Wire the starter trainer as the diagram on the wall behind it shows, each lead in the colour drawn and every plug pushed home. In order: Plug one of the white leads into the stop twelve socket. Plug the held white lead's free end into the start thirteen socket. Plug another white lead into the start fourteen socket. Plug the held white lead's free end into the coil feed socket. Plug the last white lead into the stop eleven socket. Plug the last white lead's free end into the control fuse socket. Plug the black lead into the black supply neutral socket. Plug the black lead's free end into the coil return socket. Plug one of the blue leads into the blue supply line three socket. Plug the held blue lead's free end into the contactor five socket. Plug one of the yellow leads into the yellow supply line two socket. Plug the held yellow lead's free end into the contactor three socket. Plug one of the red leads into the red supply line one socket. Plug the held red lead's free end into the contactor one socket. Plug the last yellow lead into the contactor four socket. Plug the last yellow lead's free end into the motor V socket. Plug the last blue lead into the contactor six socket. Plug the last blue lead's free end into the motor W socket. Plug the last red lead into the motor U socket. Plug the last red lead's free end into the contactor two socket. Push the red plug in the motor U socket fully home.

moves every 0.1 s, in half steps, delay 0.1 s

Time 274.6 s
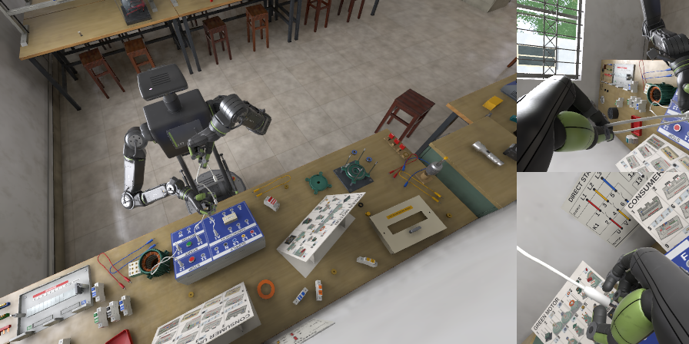C560 R445736349600502508508503400007t518531606i518562608m506543574r490541566l479539560e328769372 L447664354488581442598500481000t513458626i517450625m506455563r490457556l478458551e492682415

Rt499501500i500495500
Rt500502500i501495500
Rt500503500i501495500
Rt500504500i501495500
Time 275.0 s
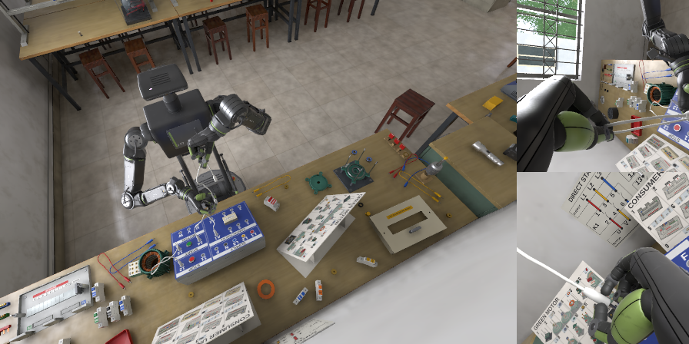C560 R445736349600502508508503400002t518533606i519557608m506543574r490541566l479539560e328769372 L447664354488581442598500481000t513458626i517450625m506455563r490457556l478458551e492682415

Rt500504500i500495500
Rt500503498i500497497m500500499l500500499
Rt501507495i501493494m500500497r500500497l500500498
Rt501511493i502490492l501500497
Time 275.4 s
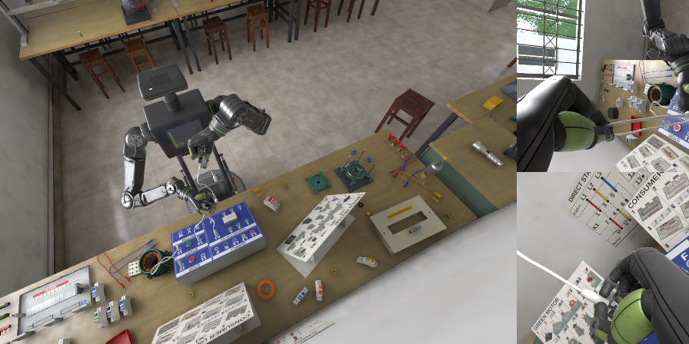C560 R445736349600502508508503400000t517534607i519555608m506543574r490541566l479539559e328769372 L447664354488581442598500481000t513458626i517450625m506455563r490457556l478458551e492682415

Rt501510494i502490494m500500497r500500497
Rt501511495i502489494m500500497r500500497l501501497
Rm500500497r500500497
Rm500500497r500500497l500500498
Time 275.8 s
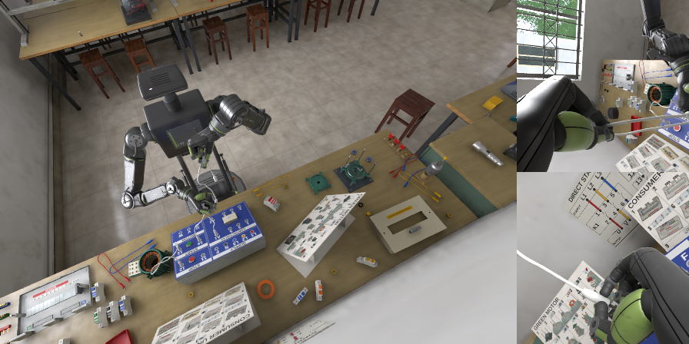C560 R445736349600502508508503400000t518535606i521555608m506544570r490541562l479539556e328769372 L447664354488581442598500481000t513458626i517450625m506455563r490457556l478458551e492682415

Rt501511494m500500497r500500497l500500498
hold
Rm500500497r500501497l500501498
hold
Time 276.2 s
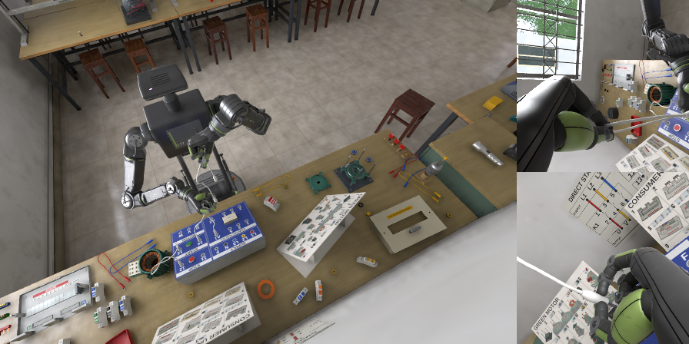C560 R445736349600502508508503400000t517535607i523554608m506544566r490540559l479540553e328769372 L447664354488581442598500481000t513458626i517450625m506455563r490457556l478458551e492682415

hold
R496494500t502511494m500501498r499501499l500501499 L501500504
R476466488499504503500 L517506511
R454434475498506505500e465444460 L532512518
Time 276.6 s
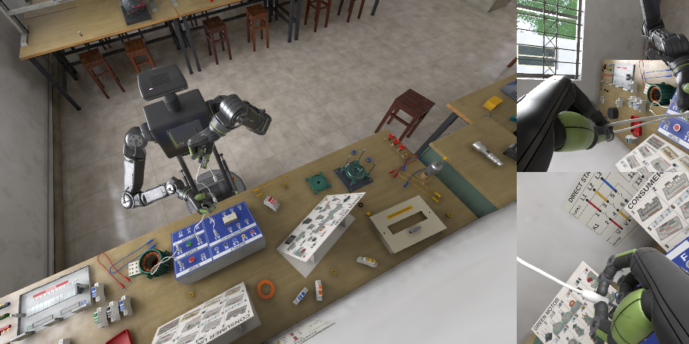C560 R443733348600502507507503400000t517535607i523554608m506545563r490542557l478541552e327767371 L448665354488581442598500481000t513458626i517450625m506455563r490457556l478458551e494683415

R444416470498506507500t503512494r500501499l500501499e458424452 L540516521
R446412471500508506500e464422456 L538518522
R451410473498508507500 L538520520
R458408473498508507500 L535522519
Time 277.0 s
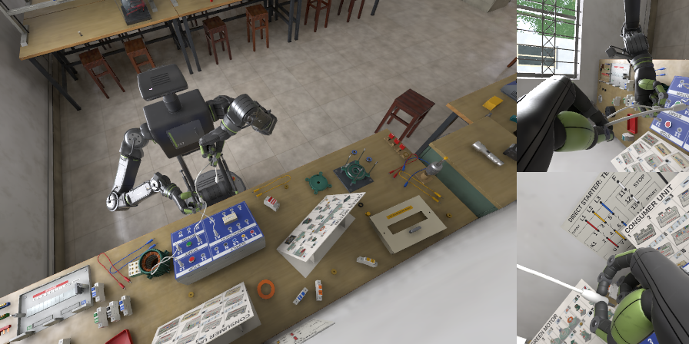C560 R432716340600507502502503400000t518535607i523554608m506545563r490543556l478542551e319751361 L456669358488581442598500481000t513458626i517450625m506455563r490457556l478458551e500688419

R466404477499508509500 L530526518
R471400481499508509500 L525532514
R479396484499508509500i498489492e519420465 L512536508
R489396487499510509500e531420465 L500536504
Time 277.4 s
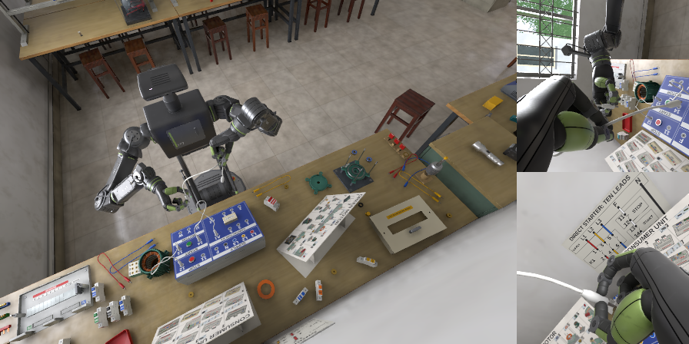C560 R426695335599513496495502400000t518535607i522554608m506545563r490543556l478542551e320735354 L461676360488581442598500481000t513458626i517450625m506455563r490457556l478458551e505694421

R499394492498510507500e543418467 L487534499
R507396497498510507500t503512493i500490493 L476530492
R518396502499510509500 L468526489
R528396506499510509500 L463524486
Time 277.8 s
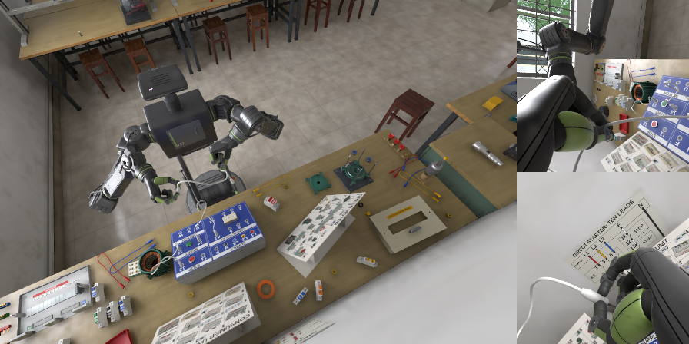C560 R427673333597519488488501401000t519534607i525554608m506545563r490543556l478542551e332717348 L457683358488581442598500481000t513458626i517450625m506455563r490457556l478458551e506699420

R536400510498508507500i496488492 L463520486
R537408512498508507500e565412501 L463516486
R523442510 L476508494t503486495i502512495m500501503r500501502l500501501
Ri500490493 L491502499t502507499i499492500m500502507r500502506l501502505
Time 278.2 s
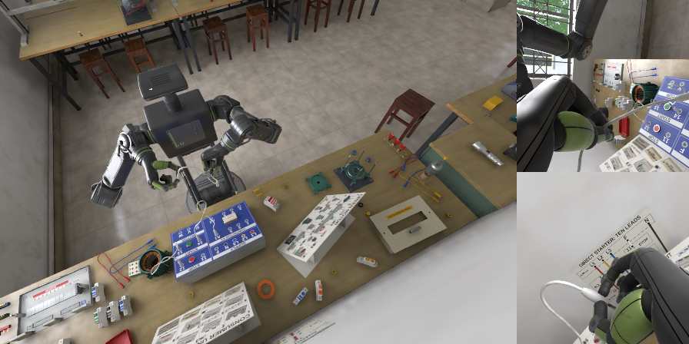C560 R434656335596524483483500401000t519535607i519554608m506545563r490543556l478542551e345699347 L450687355489581442598500481000t513458625i517449625m506455563r490457556l478458551e504701417

R499498503 Lt502518499i498478500m500501507r500501506l501501506
Lt502518500i498476501m500501508r500502508l501502507
Lt500518499i499482500m500501504
Lm500500503
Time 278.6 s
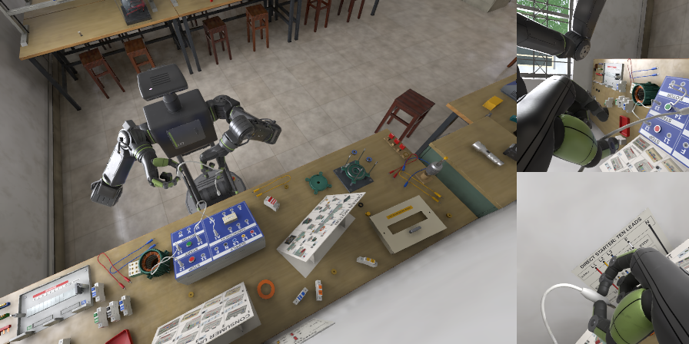C560 R434656334596524483483500401000t520535606i522555608m506545563r490543556l478542551e345700347 L450687355489581442598500481019t515476625i515427626m506457573r490460565l479461559e504701417

Li500499499m500499502l500500501
Lt500502500
Ri499489493
L498494505
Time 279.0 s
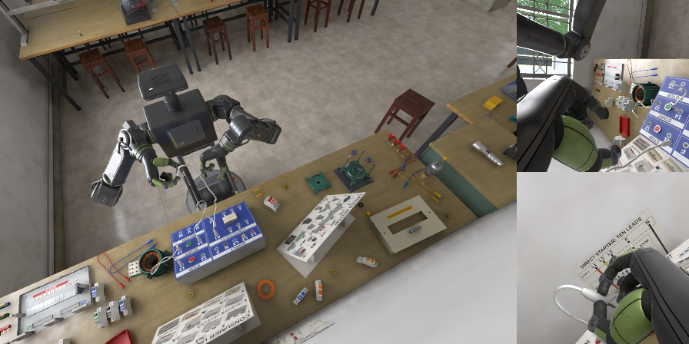C560 R434656335596524483483500401000t519535606i521555608m506545563r490543556l478542551e345700347 L450687355488581442598500481025t515481624i515425625m506456574r490460566l479461560e504701417

L502480516
Ri502490494 L504464528
L506456532
L506454532
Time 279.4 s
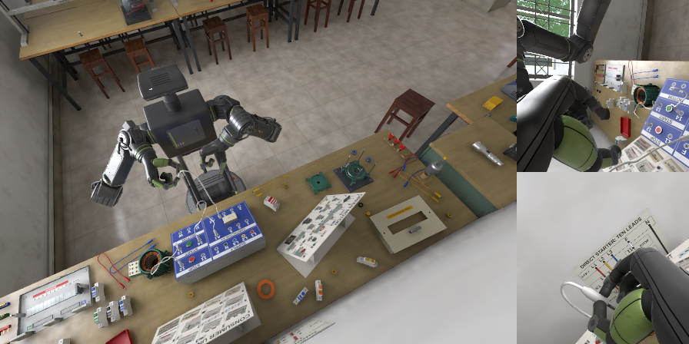C560 R434656335596524483483500401000t520535606i520555608m506545563r490543556l478542551e345700347 L451681359488581442598500481025t515481624i515425625m506456574r490460566l479461560e504698418

L506456534e503468514
L506458532
L509462531
L514470531497498503500
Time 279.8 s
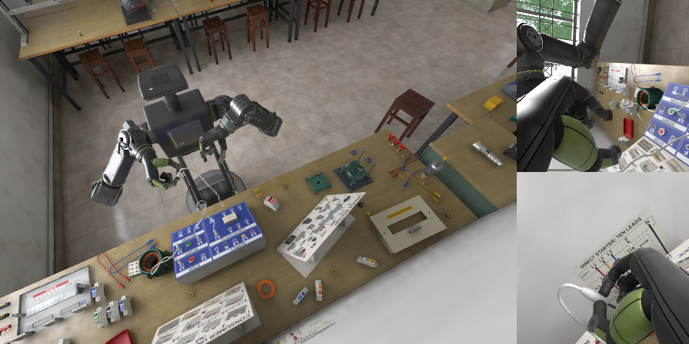C560 R434656335596524483483500401000t520535606i520555608m506545563r490543556l478542551e345700347 L453672366488581442598500481025t515481624i515425625m506456574r490460566l479461560e504692421

L523494528490494508500
L534520523483488513500
L543550518480486514500
L543574512477484517500
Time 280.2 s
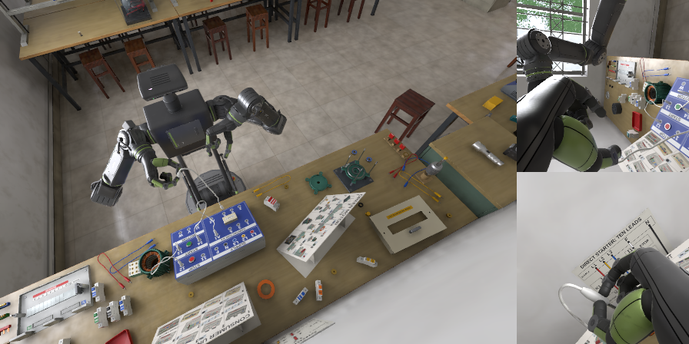C560 R434656335596524483483500401000t520535606i520555608m506545563r490543556l478542551e345700347 L459676370487573433599506488025t515481624i515425625m506456574r490460566l479461560e513702429

L532590499480486514500
L517596489486492509500
L495594476497498503500e508570527
L477590468507504495500e496544501
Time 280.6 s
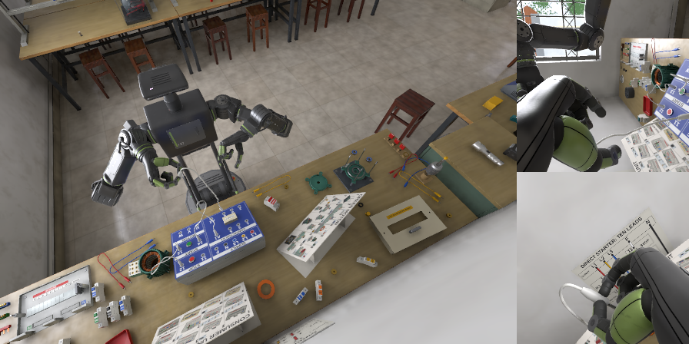C560 R435656335596524483483500401000t520535606i520555608m506545563r490543556l478542551e345700347 L464696367487564425599513494025t515481624i515425625m506456574r490460566l479461560e519722440

L459584460515510488500e481524467
L449578455521514483500e470508443
L439570452525518482500e460496429
L438562455525518482500
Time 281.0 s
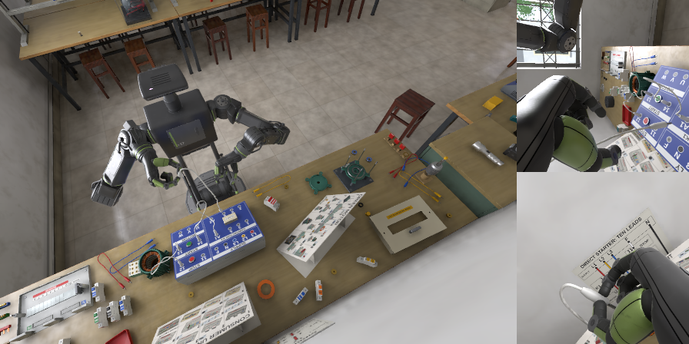C560 R434656334596524483483500401000t520535606i520555608m506545563r490543556l478542551e345700347 L454714358488576436599504485025t515481624i515425625m506456574r490460566l479461560e514724430

L460536473515510488500
L485510493
L500496504500500500500
L502496506
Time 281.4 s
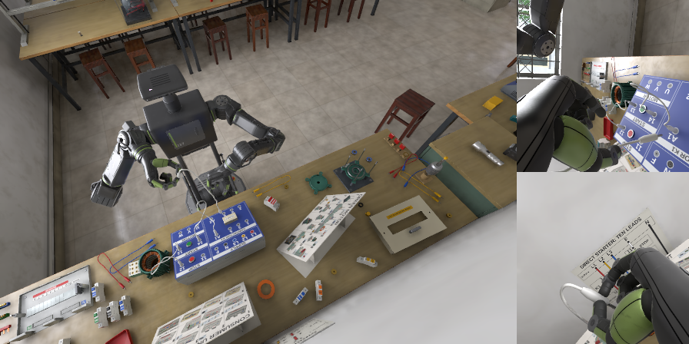C560 R434656334596524483483500401000t520535606i520555608m506545563r490543556l478542551e345700347 L449719354489581442598500481025t515481624i515425625m506456574r490460566l479461560e510723424

hold
hold
hold
R498500501 L496498501
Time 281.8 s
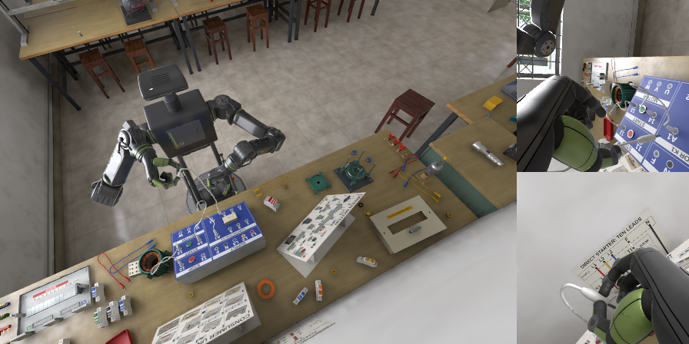C560 R434656334596524483483500401000t520535606i520555608m506545563r490543556l478542551e345700347 L449719354489581442598500481025t515481624i515425625m506456574r490460566l479461560e509723424

L496498500
R498498501t501511494i501489493
hold
hold
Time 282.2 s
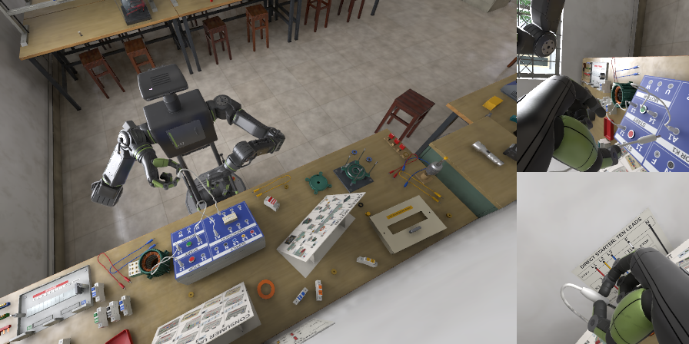C560 R434656334596524483483500401000t520535606i520555608m506545563r490543556l478542551e345700347 L449719354489581442598500481025t515481624i515425625m506456574r490460566l479461560e509723423

hold
hold
hold
hold
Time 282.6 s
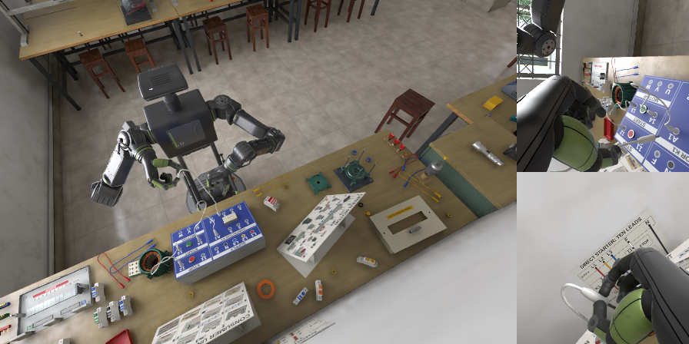C560 R434656334596524483483500401000t520535606i520555608m506545563r490543556l478542551e345700347 L449719354489581442598500481025t515481624i515425625m506456574r490460566l479461560e509723423

hold
hold
hold
hold
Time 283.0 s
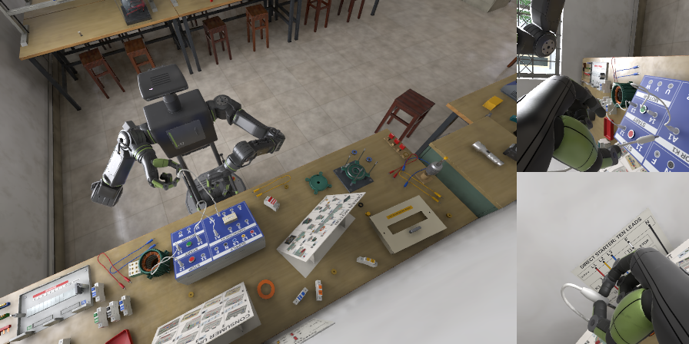C560 R434656334596524483483500401000t520535606i520555608m506545563r490543556l478542551e345700347 L449719354489581442598500481025t515481624i515425625m506456574r490460566l479461560e509723423

hold
hold
Lt500504501i500494501m500500504r500500502
Lt500514502i501487502m499496523r500503513l501502506
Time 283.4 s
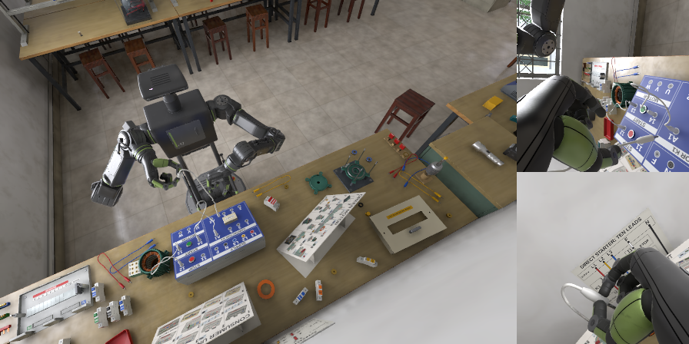C560 R434656334596524483483500401000t520535606i520555608m506545563r490543556l478542551e345700347 L449719354489581442598500481027t515482624i515424625m506456575r490460566l479461560e509723423

Lt500524500i501475500m497473543r498486542l501498529
Lt501525498i505476498m498449545r497458553l497473547
Lt501518497i506483497m499443526r498433539l492440537
Lt500509498m501467507l492439513
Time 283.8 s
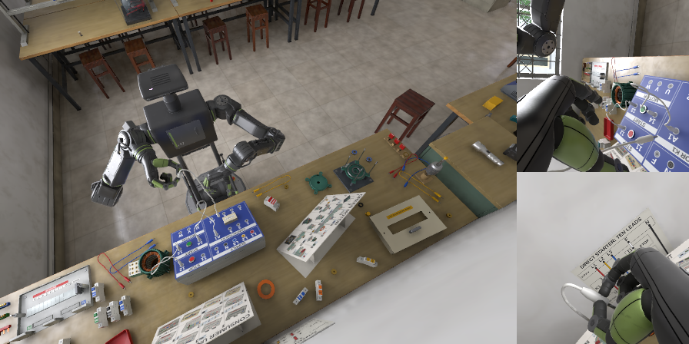C560 R434656334596524483483500401000t520535606i520555608m506545563r490543556l478542551e345700347 L449719354489581442598500481090t515509624i519397625m504411626r487423622l475436608e509723423

Lm500483499l497465497
Li500499500r500491498l500488495
Ll501496498
Lt500491501i500514501m500512500r500508499l501521505
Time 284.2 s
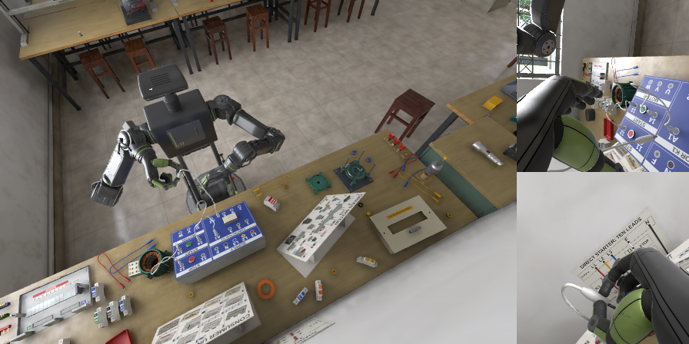C560 R434656334596524483483500401000t520535606i520555608m506545563r490543556l478542551e345700347 L449719354489581442598500481096t515512623i521394624m504394625r488394622l472399604e509723423

Rt500511494 Lt500489501i500512501r500511500l500521506
Lt500485501i500513500m500512500r500511500l500505503
Lt500488500i500512500m500512500r500512500l500504500
Lt500488500i500513500m500512500r500512500l500510499
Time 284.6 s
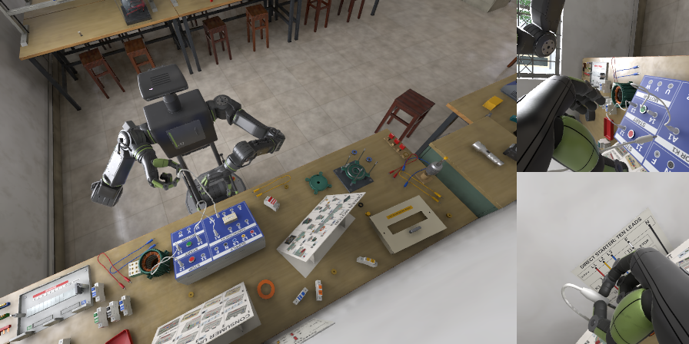C560 R434656334596524483483500401000t519535606i520555608m506545563r490543556l478542551e345700347 L449719354489581442598500481071t515497624i521411625m504410625r488408622l472413610e509723423

Lt500487500i500513500m500512500r500512500l500511500
Lt500488500i500512500m500512500r500512500l500510500
Lt500489500i500512500m500512500r500512500l500505500
Lt500491500i500510500m500512500r500512500
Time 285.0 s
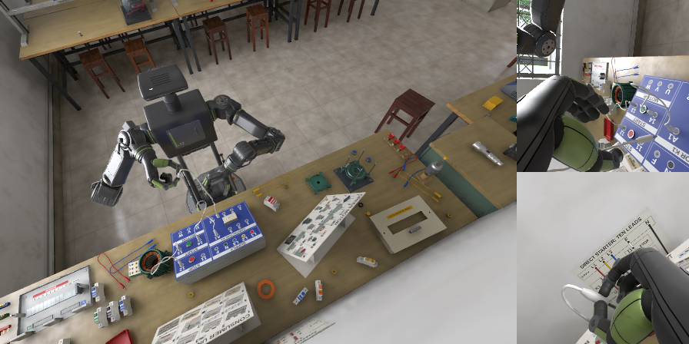C560 R434656334596524483483500401000t519535606i520555608m506545563r490543556l478542551e345700347 L449719354489581442598500481041t515482624i521427625m504426625r488424622l472428610e509723423

Lt500491500i500505500m500505500r500505500l500502500
Lt500497500i500503500m500504500r500505500
Lt500496500i500501500
Lt500497499i500503500m500503500
Lt500498500i500501500m500501500
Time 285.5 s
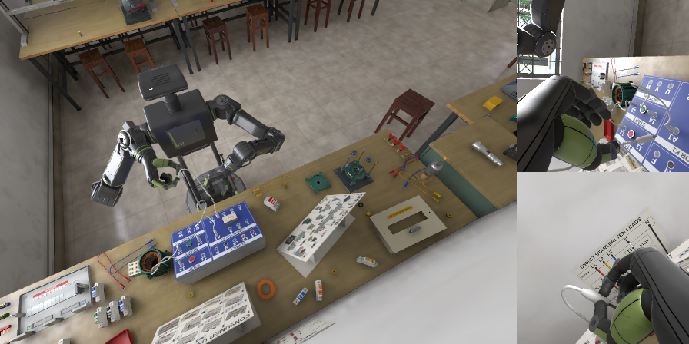C560 R434656334596524483483500401000t519535606i520554608m506545563r490543556l478542551e345700347 L449719354489581442598500481026t515475625i521433625m504433625r488432622l472430609e509723423

Li500499500
Li500499500m500499500
hold
hold
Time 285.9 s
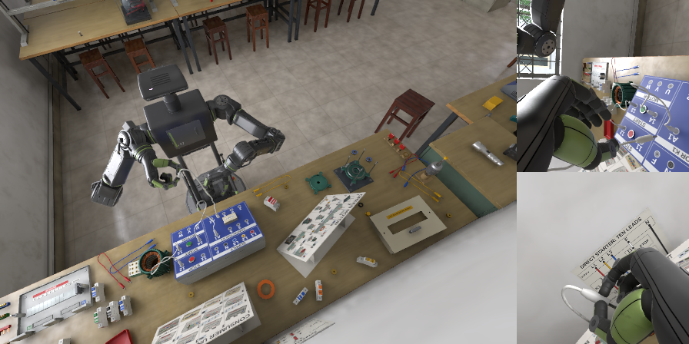C560 R434656334596524483483500401000t519535606i520554608m506545563r490543556l478542551e345700347 L449719354489581442598500481025t515473624i521433625m504434625r488432622l472430609e509723423

hold
hold
L500498504
hold
